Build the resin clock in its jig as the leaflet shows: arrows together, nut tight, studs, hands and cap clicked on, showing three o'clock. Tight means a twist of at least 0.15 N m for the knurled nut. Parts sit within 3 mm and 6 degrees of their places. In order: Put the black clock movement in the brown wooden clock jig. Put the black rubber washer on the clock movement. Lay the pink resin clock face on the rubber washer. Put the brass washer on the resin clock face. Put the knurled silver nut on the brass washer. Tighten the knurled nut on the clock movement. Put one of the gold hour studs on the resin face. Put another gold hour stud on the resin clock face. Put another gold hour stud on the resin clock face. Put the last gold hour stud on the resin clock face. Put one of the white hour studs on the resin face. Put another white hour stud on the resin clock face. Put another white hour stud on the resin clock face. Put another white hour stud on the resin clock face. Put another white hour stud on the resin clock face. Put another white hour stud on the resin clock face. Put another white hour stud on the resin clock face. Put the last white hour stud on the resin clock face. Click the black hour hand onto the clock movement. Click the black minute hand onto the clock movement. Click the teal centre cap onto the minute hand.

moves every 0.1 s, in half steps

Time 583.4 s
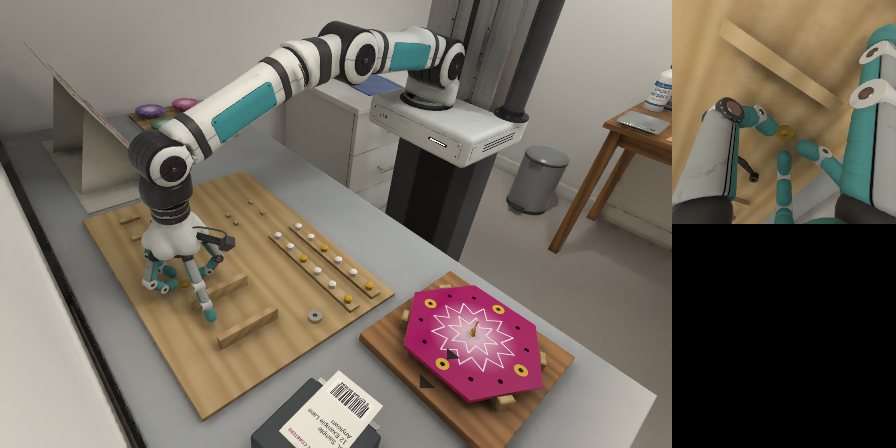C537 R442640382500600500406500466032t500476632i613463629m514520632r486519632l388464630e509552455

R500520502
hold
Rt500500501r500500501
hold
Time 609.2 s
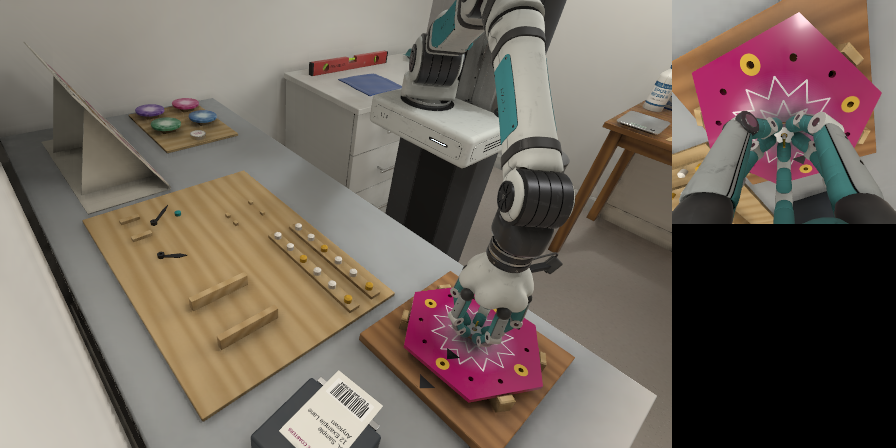C537 R568627355500600500435500424019t500483646i517494646m510515646r490514646l483495646e569516445

R500498502500608500500
R500498502500608500500
R500498502500606500500
R500498502498606500500
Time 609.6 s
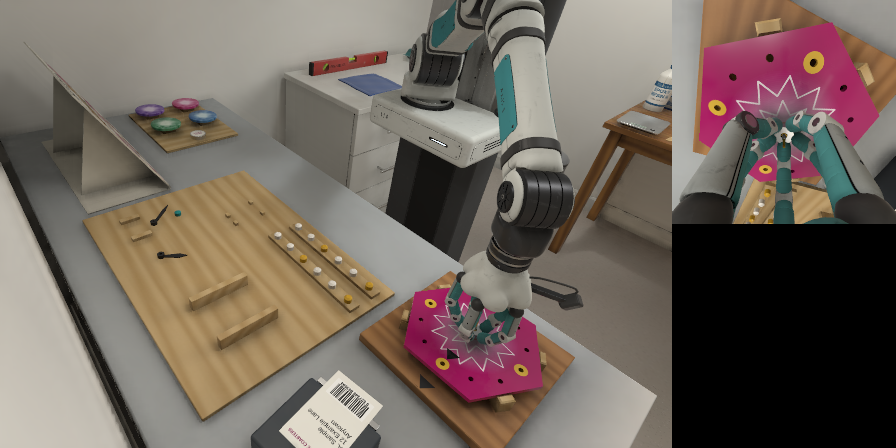C537 R568627354500600500400500493019t500483646i517494646m510514646r490514646l483495646e569517445

R500498502498606500500
R500498502500606500500
R500498502500606500500
R500498502500608500500
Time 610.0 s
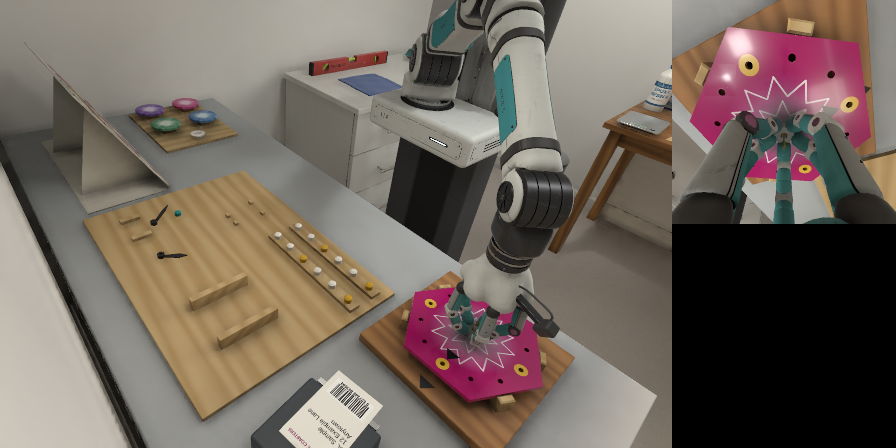C537 R568627354500600500424500565019t500483646i517494646m510514646r490514646l483494646e569517445

R500498502500604500500
R500498502500582500500
R500498502498558500500
R500498502498530500500
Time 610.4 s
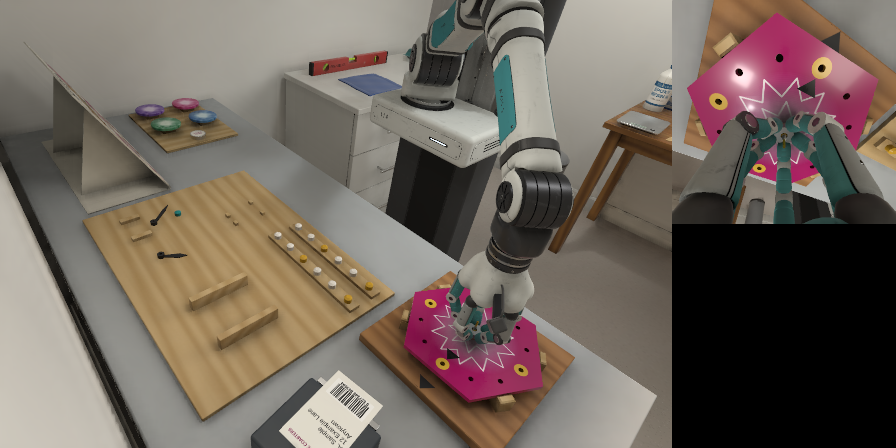C537 R568627354500600500476500597019t500483646i517494646m510514646r490514646l483495646e569517445

R500498502500510500500
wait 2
Rt500505497i491503495m494494496r505493496l510502495
Rt500502499i497501499m498498499r502498499l503501499
Rt500499500i500499500m500501500r500501500l499500500
Ri500499500
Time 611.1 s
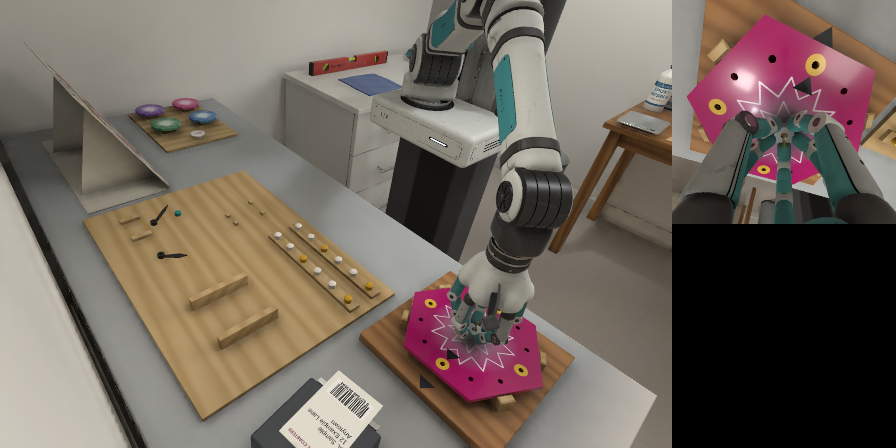C537 R568627354500600500480500598021t500482646i518494647m511516646r489516647l482495647e569517445

Rt500499500i501499500m500500499r499500500
Rt500499500m501501500r499500500l499499500
Rt500497500i503499500m502502500r498502500l497499500
Rt500497500i503499500m502503500r498503500l496498500
Rt500497500l498499500
Rt500498500i502499500l499499500
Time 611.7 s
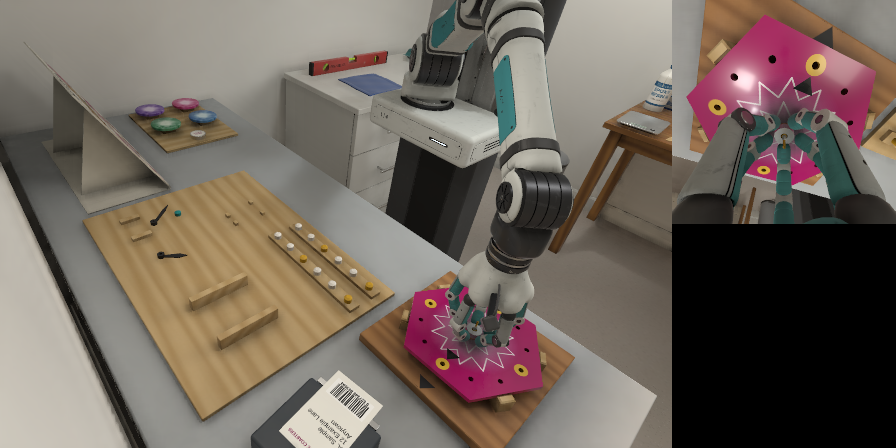C537 R568627354500600500480500598028t500478646i521493647m513518646r487518646l478493646e569517445

R500496504500498500500t500498500l499500500
R500496504500480500500i501500500
R500498504500458500500i501500500m501500500
R500498504500430500500r500501500
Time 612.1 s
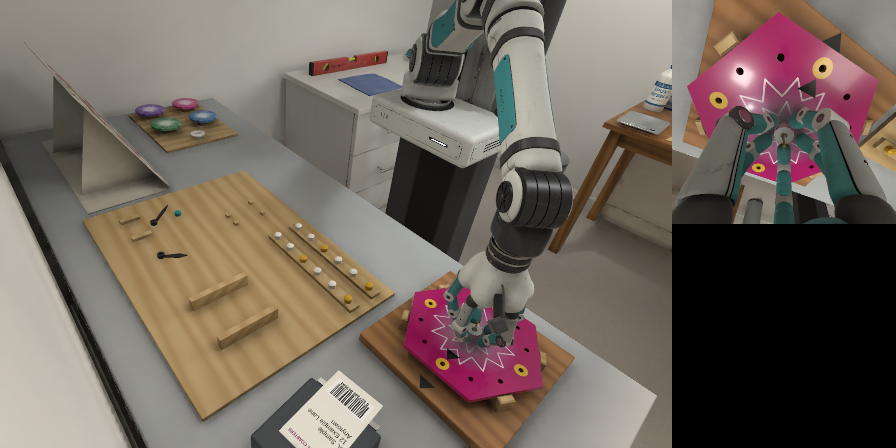C537 R568627354500600500465500594030t500477646i522493647m513519646r486519647l477493646e569517445

R500498504498408500500
R500498502498396500500
R500498502500394500500
R500498502500394500500
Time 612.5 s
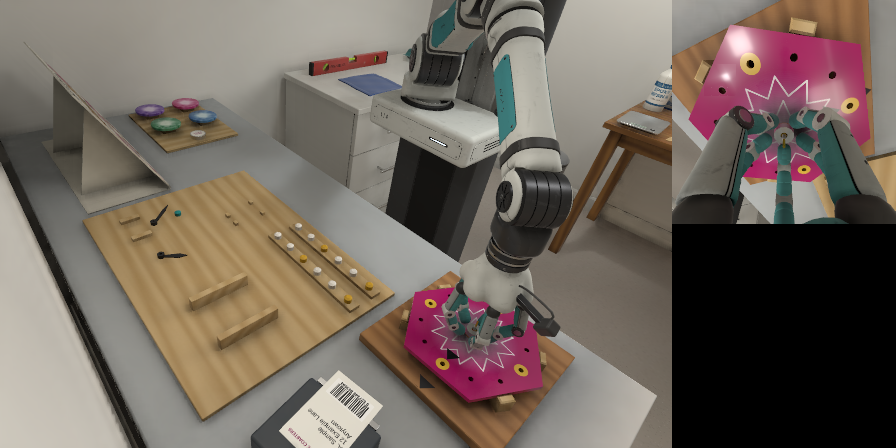C537 R568627355500600500412500547031t500477646i523493647m514519646r486519647l477493646e569516445

R500498504500394500500
R500498504500392500500
R500498502500392500500
R500498502500394500500
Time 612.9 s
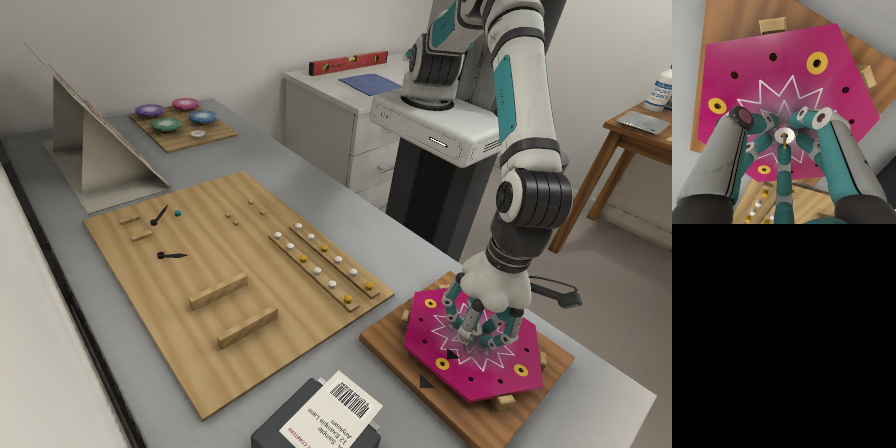C537 R568627355500600500404500470031t500477646i523493647m514519646r486519647l477493646e569516445

R500498502500394500500
R500498504500394500500
R500498504500394500500
R500496502500394500500
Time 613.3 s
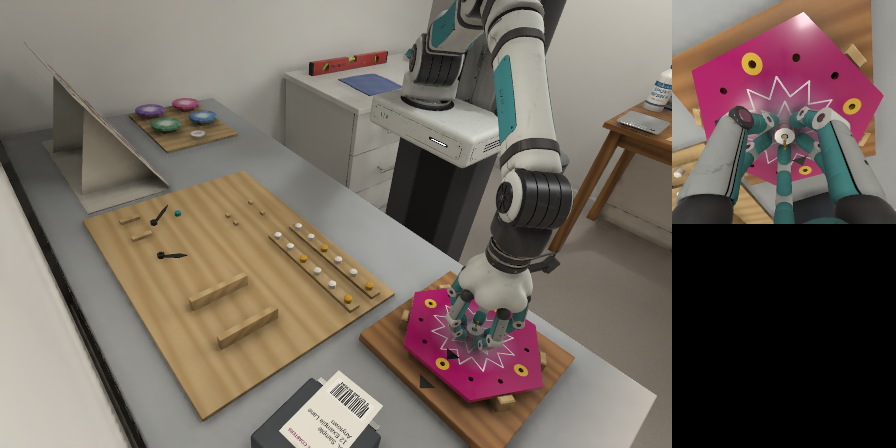C537 R568628355500600500453500412031t500477646i523493647m514519646r486519647l477493646e569516445

R500496502500394500500
R500498502500394500500
R500498504500392500500
R500498502500392500500
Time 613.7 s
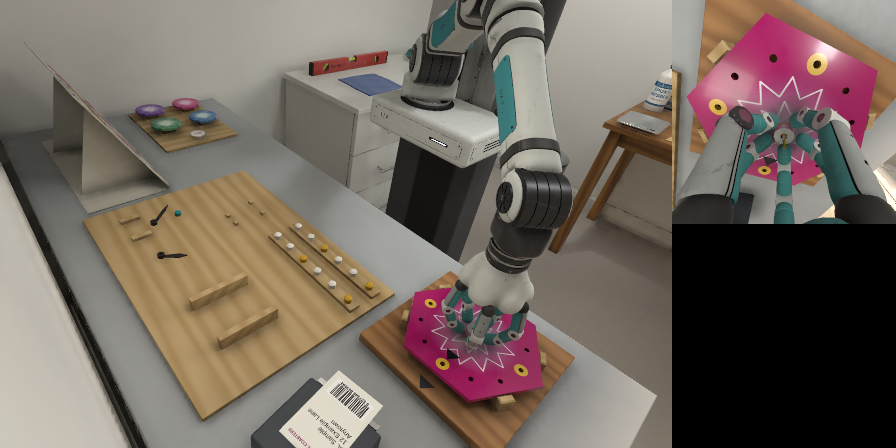C537 R568628355500600500530500404031t500477646i523493647m514519646r486519647l477493646e569517445

R500498502500394500500
R500498502500394500500
R500498504500394500500
R500498504500394500500
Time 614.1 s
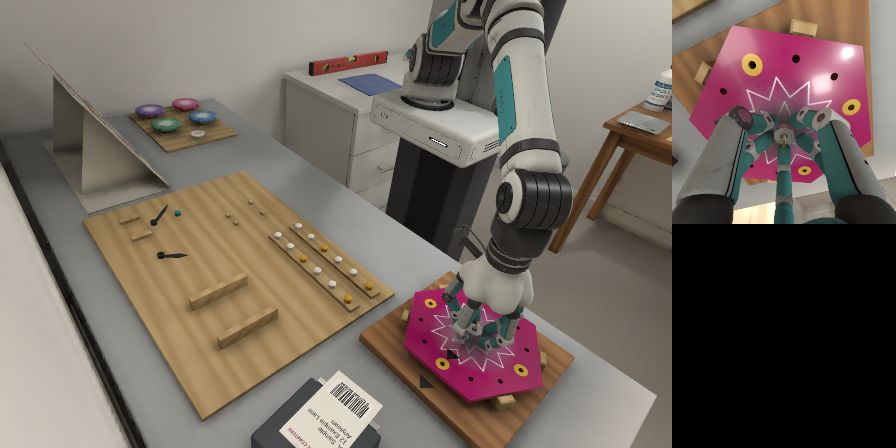C537 R568628355500600500589500453031t500477646i523493647m514519646r486519647l477493646e569517445

R500498502498394500500
R500498502498394500500
R500498504500394500500
R500498504500392500500
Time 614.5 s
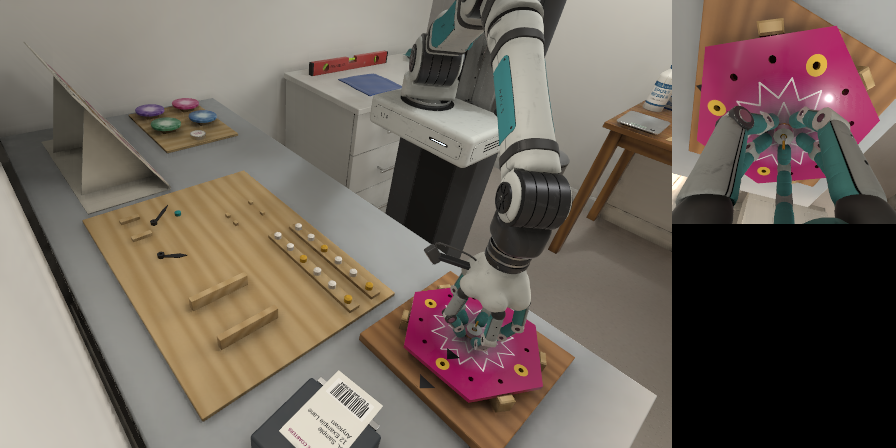C537 R568628355500600500596500530031t500477646i523493647m514519646r486519647l477493646e569517445

R500498502500392500500
R500496502500394500500
R500498502500398500500
R500498504498418500500
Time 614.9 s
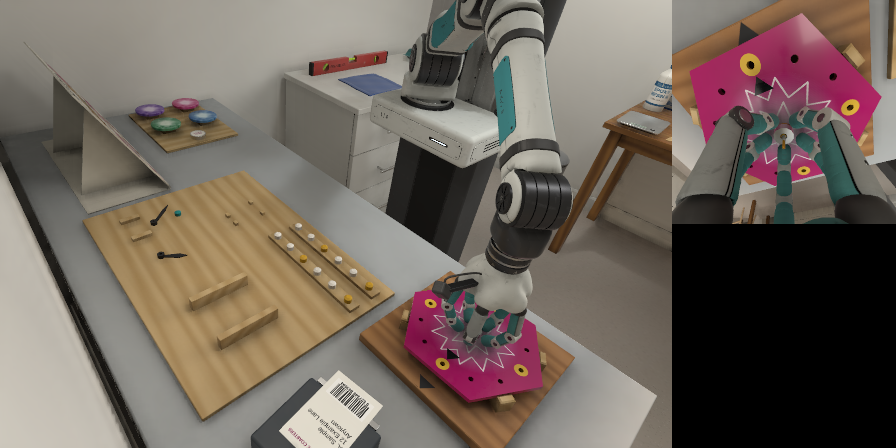C537 R568628355500600500547500588031t500477646i523493647m514519646r486519647l477493646e569517445

R500498504498442500500
R500496502500470500500
R500498502500490500500
R500498502
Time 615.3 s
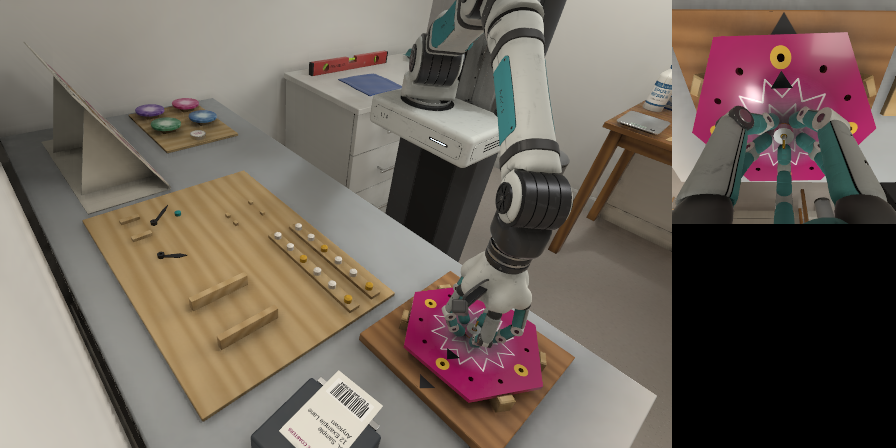C537 R568628355500600500521500598031t500477646i523493647m514519646r486519647l477493646e569517445

hold
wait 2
Rt500503500i497501500m498498500r502497500l503501500
Rt500504500i495502500m497497500r503496500l504501500
Rt500504500r503496500l505501500
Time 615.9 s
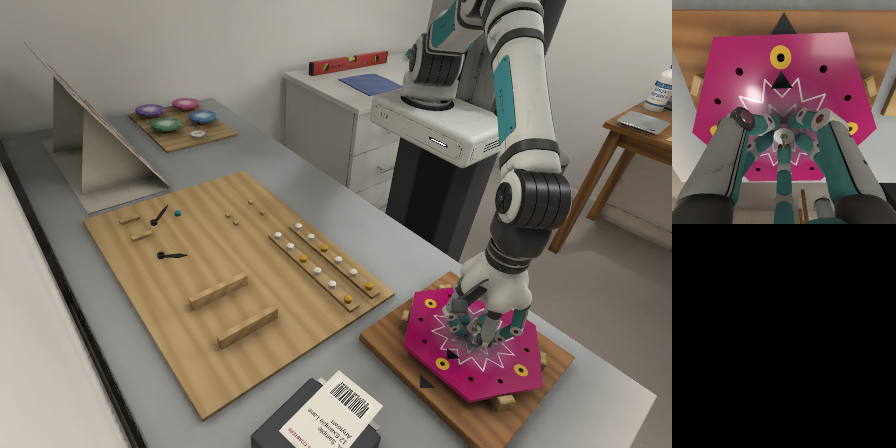C537 R568628355500600500522500598027t500479646i521493647m513518646r488518647l479494647e569517445

Rt500504500i495502500m497497500r503495500l505501500
Rt500504500i495502500m498497500r503495500l505501500
Rt500499500i499500500m498496501r500499500l505502500
Rt500501499i497501498m500499499r502497498l502501499
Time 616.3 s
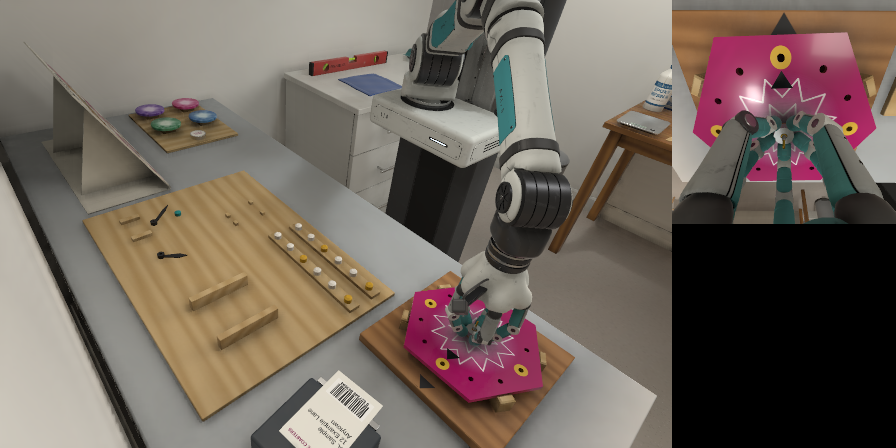C537 R568628355500600500522500598022t500480647i518494648m511515647r489515648l483494648e569516445

Rt500508496i489503494m495492495r507490494l510503494
Rt500514493i481506489m490486490r512483489l518506489
Rt500517491i477508485m487483486r514480485l522507485
R500496504500510500500
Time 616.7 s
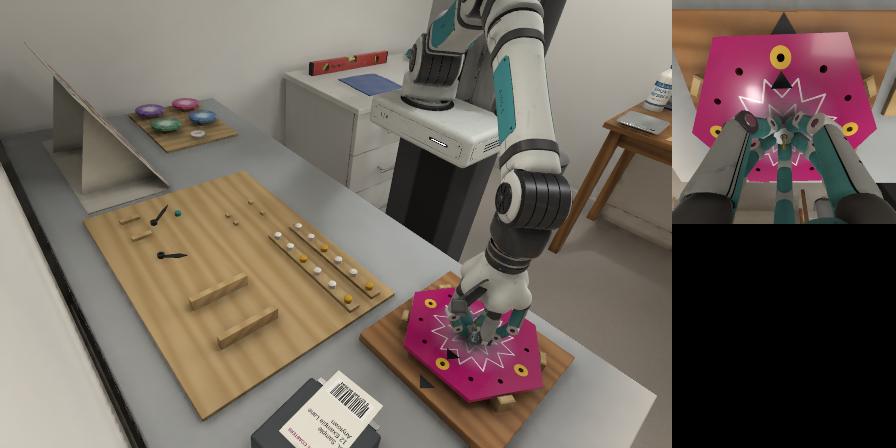C537 R568628355500600500522500597018t500482646i516494646m509514645r491514647l484495646e569517445

R500496504500530500500m488483487
R500496502500556500500i479508486m489484488
R500496502500582500500r511479485
R500496502500600500500
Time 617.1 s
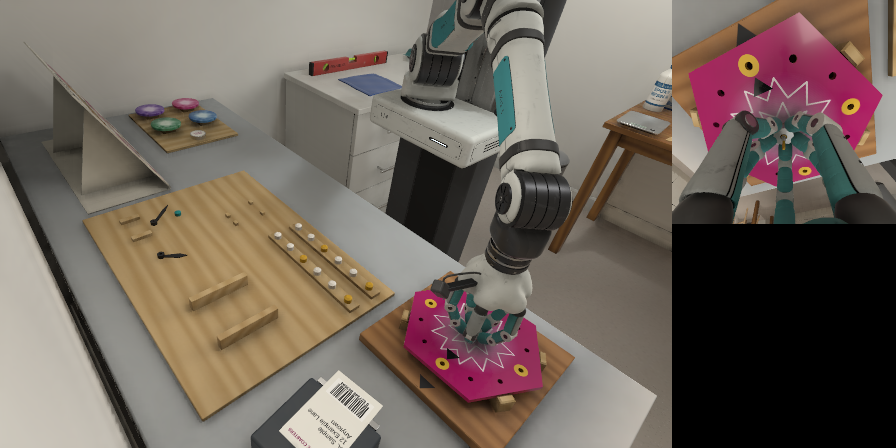C537 R568628355500600500565500576018t500483646i516494646m510513645r491515647l484495646e569517445

R500496504500606500500
R500496504500608500500
R500496504500608500500
R500496502500606500500i479510486l522505486
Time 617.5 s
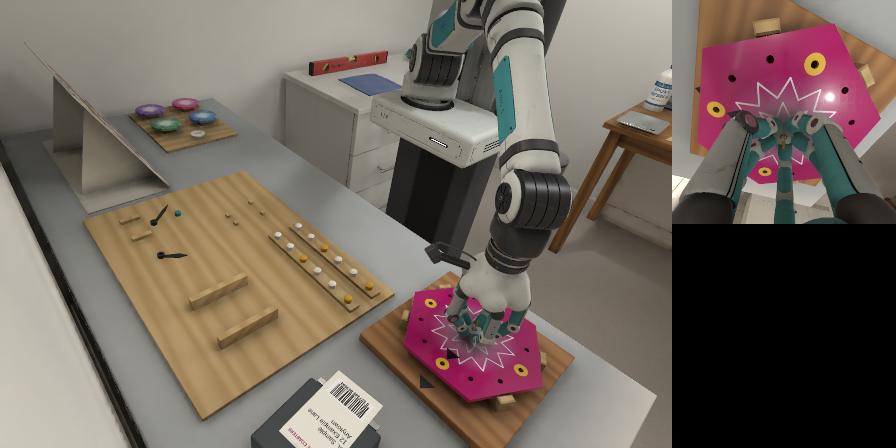C537 R568628355500600500600500508018t500483646i515494646m510513645r491515647l484495646e569516445

R500496502500606500500
R500496502500606500500
R500496504500606500500r510478486l522505486
R500496504500606500500
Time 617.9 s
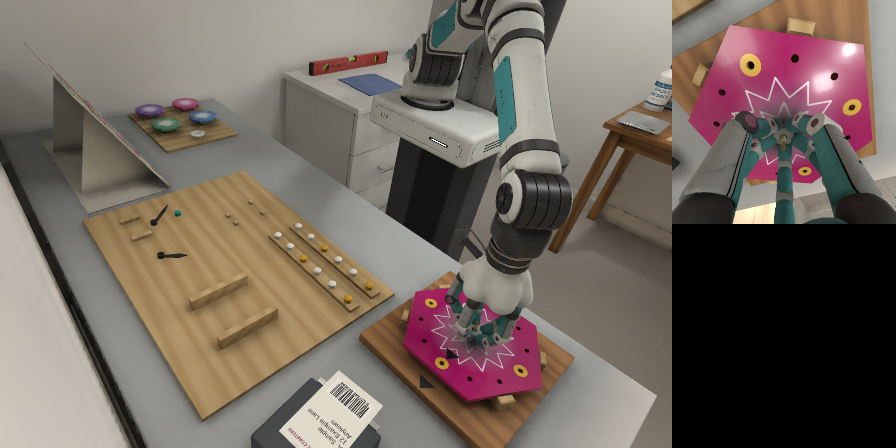C537 R568628355500600500576500435018t500483646i516494646m509513645r491514647l484495646e569517445

R500496504500608500500
R500496502500608500500
R500496502500606500500
R500496504500606498500
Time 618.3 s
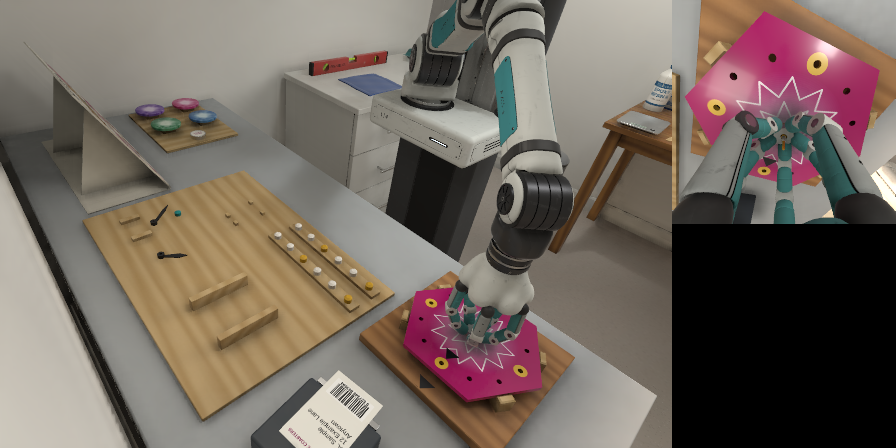C537 R568628354500600500508500400018t500482646i516494646m509514645r491514647l484495646e569517445

R498496504500608498500
R498496504500608500500
R500496504500606500500
R500496504500606500500i480510486r509478485
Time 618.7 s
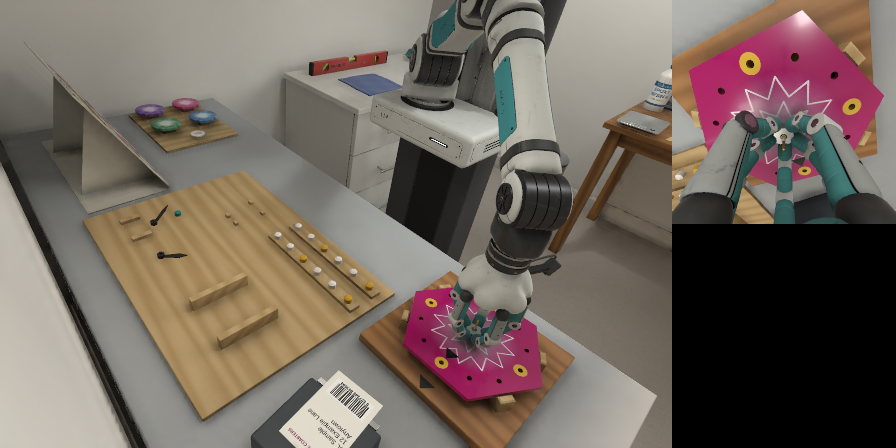C537 R568628354500600500435500424018t500482646i516494646m509514645r491514647l484495646e569517445

R500496504500608500500
R500496504500608500500
R500496504500606500500
R500496504500606500500
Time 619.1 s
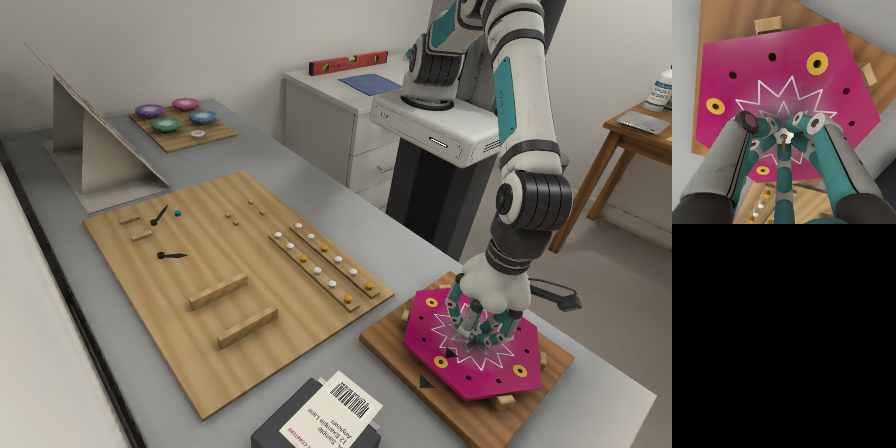C537 R568628355500600500400500493018t500482646i516495646m509514645r491514647l484494646e569517445

R500496504498606500500
R500496504498608500500
R500496504500608500500
R500496502500606500500
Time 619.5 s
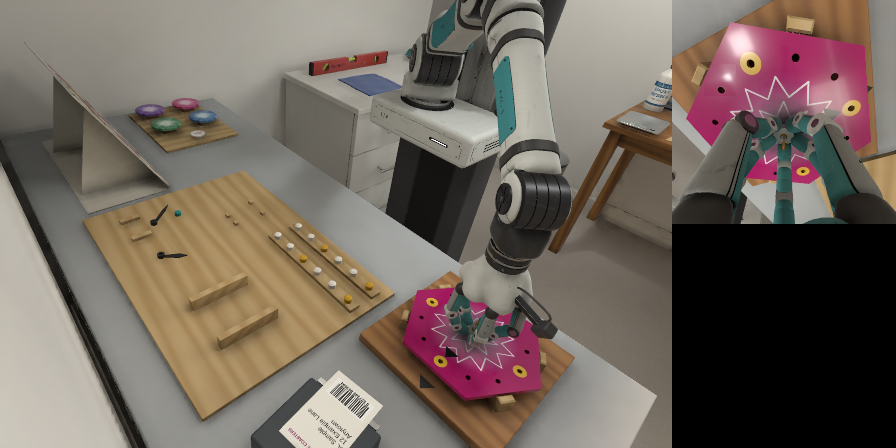C537 R568628355500600500424500566018t500482646i516495646m509514645r491514646l484494646e569517445

R500496502500606500500
R500496504500594500500
R500496504500572500500
R500496504500544500500m490484489r508478486
